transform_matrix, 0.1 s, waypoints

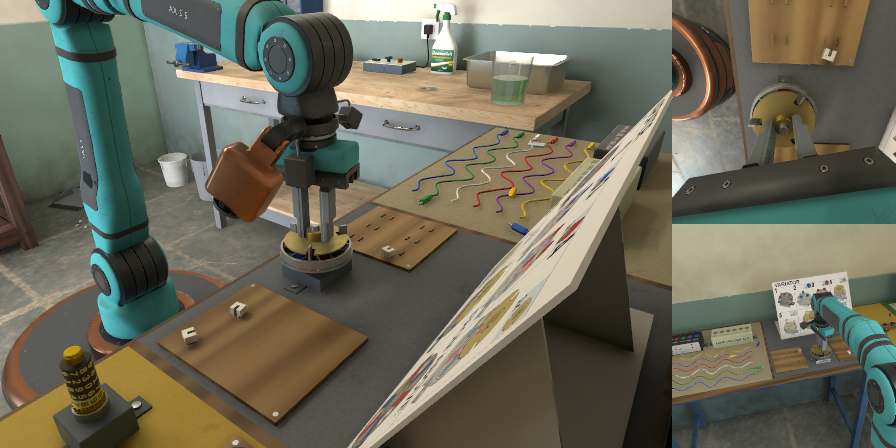R 663 -87 71, 0 0 -100, 99 15 0, 24. Camera 1003 -559 371, -49 75 -45, 85 53 -3
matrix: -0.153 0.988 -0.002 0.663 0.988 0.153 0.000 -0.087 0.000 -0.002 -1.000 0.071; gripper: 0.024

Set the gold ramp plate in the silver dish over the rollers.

matrix: -0.158 0.987 -0.002 0.663 0.987 0.158 0.002 -0.087 0.002 -0.002 -1.000 0.071; gripper: 0.035
